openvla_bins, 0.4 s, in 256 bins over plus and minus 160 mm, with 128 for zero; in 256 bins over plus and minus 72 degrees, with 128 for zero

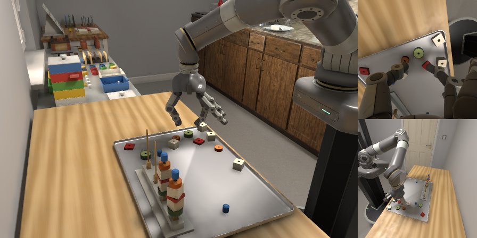R 32 4 1004, 0 90 43, 100 0 1, 44, tips 0 -35 176, 30 124 157, 0 32 178, -30 123 159. Base. Camera 519, 1 -90 -44

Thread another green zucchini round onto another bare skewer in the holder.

131 133 146 129 130 129 73 128 128 128 128 128 128 128 128 128 128 128 128 128 128 128
